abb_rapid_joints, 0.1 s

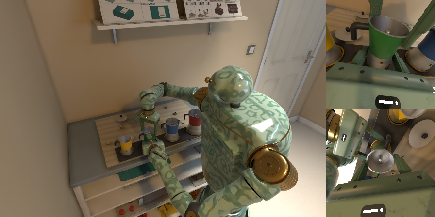R joints 76 63 -55 130 -141 136 145, 386 -272 984, 0 0 -100, 74 -67 0, 72. L joints 55 -1 -75 89 -124 36 -30, 386 -265 915, 0 -95 -32, -100 -1 1, 68. Torso joints 282. Base. Camera 524 524 1637, -22 -82 -53, -96 26 0
T_ROB_R: MoveAbsJ [75.7,62.5,-55.4,129.9,-141.2,135.9,145.2], vmax, fine, tool0;
T_ROB_R: g_MoveTo 72.1;
T_ROB_L: MoveAbsJ [55.4,-0.7,-74.5,88.8,-124.1,36.0,-30.2], vmax, fine, tool0;
T_ROB_L: g_MoveTo 68.1;
Set_torso [282.0];
Set_base [0.0,0.0,0.0];

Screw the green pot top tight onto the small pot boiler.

T_ROB_R: MoveAbsJ [74.3,61.9,-53.7,129.6,-142.9,137.6,154.4], vmax, fine, tool0;
T_ROB_R: g_MoveTo 62.9;
T_ROB_L: MoveAbsJ [54.8,-0.9,-74.4,89.0,-127.3,36.1,-27.6], vmax, fine, tool0;
T_ROB_L: g_MoveTo 53.5;
Set_base [-0.1,0.0,0.0];
